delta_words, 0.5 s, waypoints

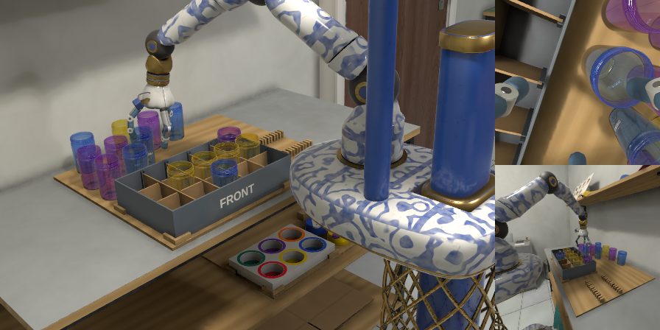R -285 649 1563, -17 99 -2, -57 -8 82, 91, tips 0 -54 146, 46 27 146, -46 27 147. Base. Camera 803, -2 43 90, 100 5 0

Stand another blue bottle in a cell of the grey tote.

R left 81 away 139 tipaway 1 cw 22 tipleft 10 open 1t500500500i500500500m500500500 B500500500
